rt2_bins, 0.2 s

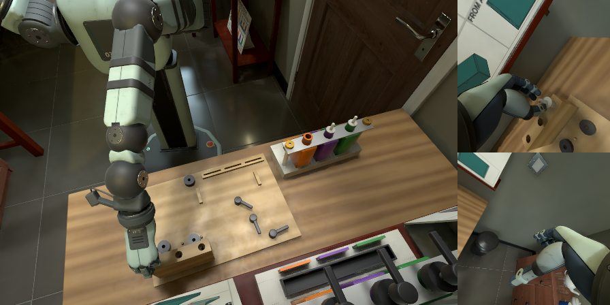R 476 -331 1238, 1 1 -100, 96 -29 0, 81, tips 13 -10 103, 18 89 104, 3 90 105, -11 90 102. L 690 96 958, -1 0 -100, -100 -7 1, 18, tips 13 -25 104, 20 -55 105, 5 -55 105, -8 -34 55. Base. Camera 813 277 1536, -54 1 -84, 7 100 -3

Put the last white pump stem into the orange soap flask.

0 128 128 128 128 128 128 0 128 128 128 128 128 128 128 128 128 128 128 128 128 128 122 128 127 128 226 128 126 128 128 132 128 128 130 128 128 128 128 128 128 128
